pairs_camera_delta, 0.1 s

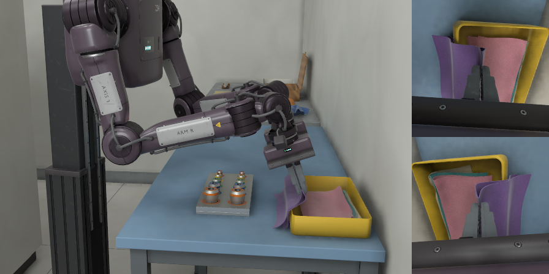R 228 123 1207, 34 92 18, -93 31 18, 2. L 248 81 1381, 33 93 18, 94 -30 -19, 2. Base. Camera 493, 0 -97 -23

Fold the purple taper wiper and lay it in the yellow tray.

R: position x=+22 y=+8 z=+0 rotation rx=+0.0 ry=+0.0 rz=-0.2 grip=-1 | L: position x=+22 y=+9 z=-1 rotation rx=-0.1 ry=+0.1 rz=-0.2 grip=-2 | base forward=+0 left=+0 turn_left=+0.0
